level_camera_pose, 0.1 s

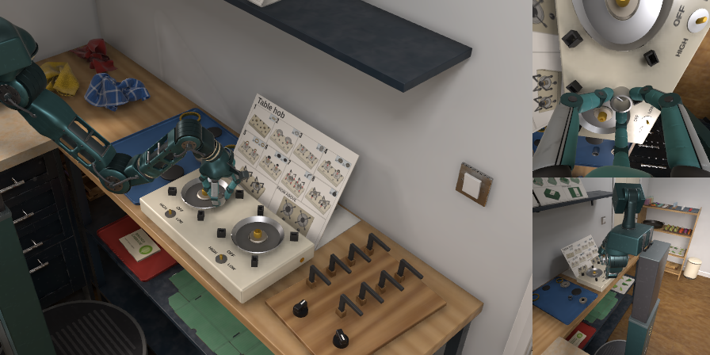R -133 1201 1397, -1 100 1, -92 -1 -40, 28, tips 0 -22 152, 20 11 151, -19 11 152. Base. Camera 1343, 0 63 78, 100 0 0
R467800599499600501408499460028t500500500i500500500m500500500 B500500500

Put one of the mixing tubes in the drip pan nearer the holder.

R478801591500600500406500466013t500509497i490494495m511493495
